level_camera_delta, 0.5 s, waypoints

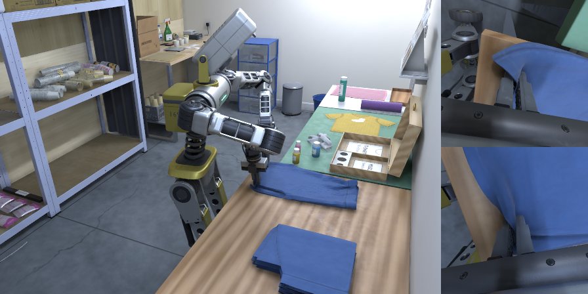R 139 876 1438, 12 99 5, 92 -10 -38, 7. L 199 876 1603, 3 99 -12, 93 -8 -37, 6. Base. Camera 893, -1 44 90, 100 3 0

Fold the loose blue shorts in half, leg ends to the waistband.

R507459495499500501499 L511457496500499501494 B500500500
